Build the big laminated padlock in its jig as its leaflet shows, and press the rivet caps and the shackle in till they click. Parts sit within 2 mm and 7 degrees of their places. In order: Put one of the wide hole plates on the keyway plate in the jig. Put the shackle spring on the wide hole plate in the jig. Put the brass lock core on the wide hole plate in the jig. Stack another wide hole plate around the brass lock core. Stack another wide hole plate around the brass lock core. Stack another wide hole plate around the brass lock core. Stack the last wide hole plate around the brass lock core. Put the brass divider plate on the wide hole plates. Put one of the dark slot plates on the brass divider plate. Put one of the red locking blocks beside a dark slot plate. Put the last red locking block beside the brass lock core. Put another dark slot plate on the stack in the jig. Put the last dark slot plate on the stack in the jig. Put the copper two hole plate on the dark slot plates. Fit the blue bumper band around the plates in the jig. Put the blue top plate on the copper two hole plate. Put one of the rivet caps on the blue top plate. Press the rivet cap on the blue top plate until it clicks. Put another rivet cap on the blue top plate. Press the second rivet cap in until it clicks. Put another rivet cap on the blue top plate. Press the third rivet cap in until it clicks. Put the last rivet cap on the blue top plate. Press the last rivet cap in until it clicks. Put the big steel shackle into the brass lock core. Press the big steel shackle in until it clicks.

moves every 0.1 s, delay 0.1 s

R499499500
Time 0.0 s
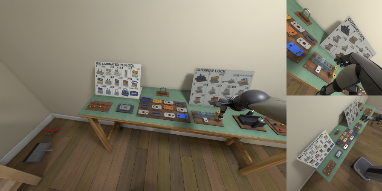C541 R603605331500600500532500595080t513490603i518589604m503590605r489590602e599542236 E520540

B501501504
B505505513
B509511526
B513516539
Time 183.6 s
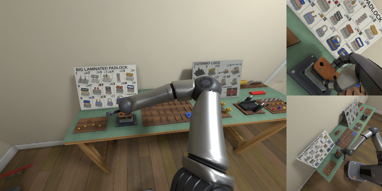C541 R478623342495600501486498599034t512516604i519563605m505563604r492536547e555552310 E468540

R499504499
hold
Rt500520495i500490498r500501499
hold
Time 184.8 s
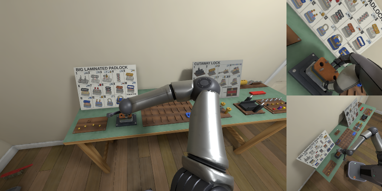C541 R478624342495600501486498599043t512512604i519568605m505568605r492535548e554553311 E468540

Rr500499505
R499499499t501499500r500499505
Rr500499504
hold
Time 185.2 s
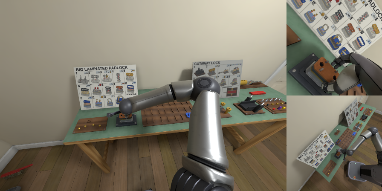C541 R478624342495600501486498599047t513509604i520569605m505569605r492534554e554553311 E468540

Rr500500502
R501494500t500494500i500506500m500506500
R503484502e508499497
R511479510e517502495
R524482522500500499500
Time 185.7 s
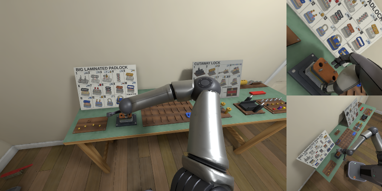C541 R479622342495600501486498599057t513505604i520574605m505574605r492534555e557553310 E468540

R537491533
R545499541499500498500
R548506544499500498500
R549510545499501497500
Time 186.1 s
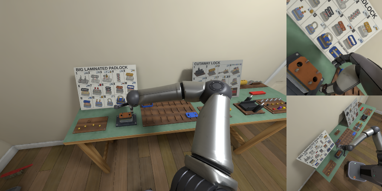C541 R491619355496600500486499599059t512503604i520575605m505575605r492534555e566557307 E468540

R549513544500501497500
R548514543500501497500e519518495
R542513538e514517497
R535511531
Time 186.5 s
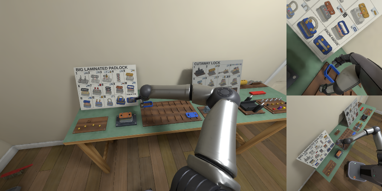C541 R506624369499600499487500599059t512503604i520575605m505575605r492534555e573562306 E468540

R525507522
hold
R506501505
hold
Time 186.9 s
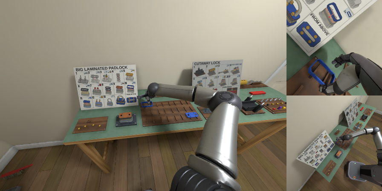C541 R513626374500600500487500599059t512503604i520575605m505575605r492534555e574564306 E468540

hold
hold
R499503501497499499500
R499507503493499498500
R498511505489498498500
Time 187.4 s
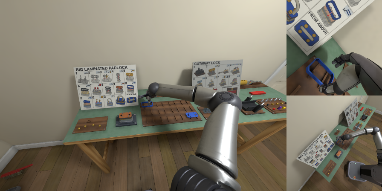C541 R513626375500600498487502599059t512503604i520575605m505575605r492534555e573564306 E468540

R498514506487498498500
R498516504489498499500
R498516502492498499500
R499512500
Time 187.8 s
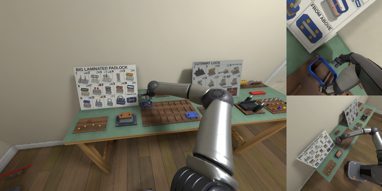C541 R513631376503599486485515598059t512503604i520575605m505575605r492534555e568564309 E468540

hold
hold
hold
hold
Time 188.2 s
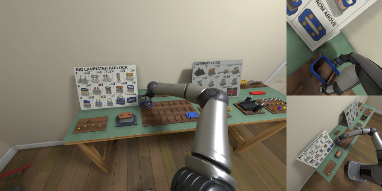C541 R512633376503598483484517597059t512503604i520575605m505575605r492534555e567564310 E468540

Rt500507500i500494500m500495500
hold
Ri500494500
Rt500501500i500499500
Rt500506500i500497500m500498500
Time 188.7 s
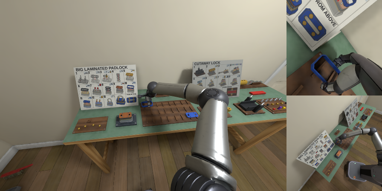C541 R512633376503598483484517597047t513510604i520569605m505570605r492534555e567564310 E468540

Rt501513499i500494500m500494500r500500498
Rt501520497i500490499m500491499
Ri499490499r500500497
R499493499t501519496i499487498m500490498
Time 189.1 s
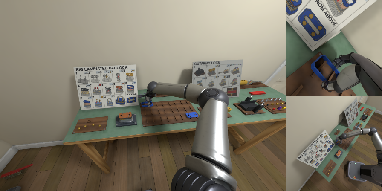C541 R512633376503599483484517597042t513513604i520568605m505568605r492534554e567564310 E468540

R498481498t502519496r500500498
R491471491501500500500m500490498r500500498
R478466478503500500500t502520496r500500498
R466467465505501500500e502486494
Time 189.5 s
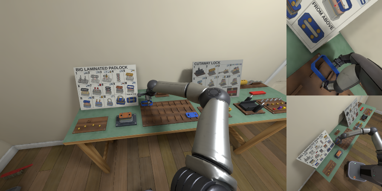C541 R511628375503599483484517597042t513513604i520567605m505567605r492534551e567561309 E468540

R457470456507501501500i499488499r500500498
R452474452508501501500
R450478449508501501500
R449485449508501501500r500501498e478479501
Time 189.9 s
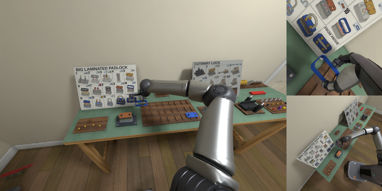C541 R498619362502600491485509598042t513513604i520567605m505567605r492534549e566556307 E468540

R450493449508501501500e472480503
R455499454507501501500e469484505
R462502461
R473503472502501501500r500501499
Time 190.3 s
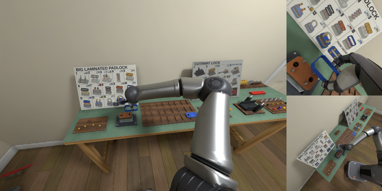C541 R484617347501600499486501599041t513513604i520567605m505567605r492535548e557550308 E468540

R485502483
R493501492
hold
hold
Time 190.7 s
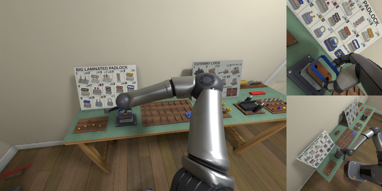C541 R479618342500600501487499599041t513513604i520567605m505567605r492536547e553549309 E468540

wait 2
R500500499500499500500
hold
R500502498
R500504499
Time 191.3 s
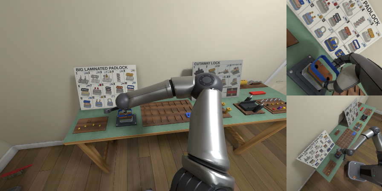C541 R478618342500600500486500599041t513513604i520567605m505567605r492536547e553549309 E468540

R500506499
R500507499
R499507499
R499507499
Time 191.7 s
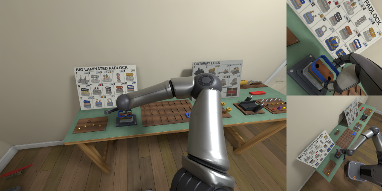C541 R479620341500600500486500599041t513513604i520567605m505567605r492536547e553549309 E468540

R499507499
R500506499
R500506499
R500506499
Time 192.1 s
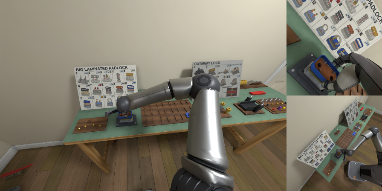C541 R479622341500600500486500599041t513513604i520567605m505567605r492536547e552550310 E468540

R499507499
R499507499
R499507499
R500506499
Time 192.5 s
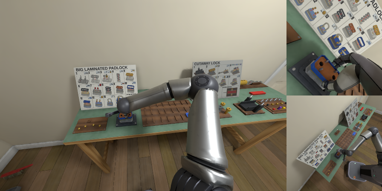C541 R478624341500600500486500599041t513513604i520567605m505567605r492536547e551551310 E468540

R500506499
R500506499
R499507499
R499507499
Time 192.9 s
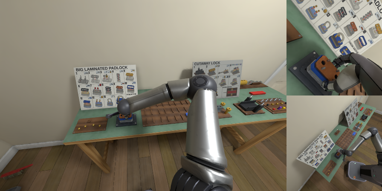C541 R479627341500600500486500599041t513513604i520567605m505567605r492536547e551551311 E468540

R500507499t503520496
R500506499
R500506499
R499506499
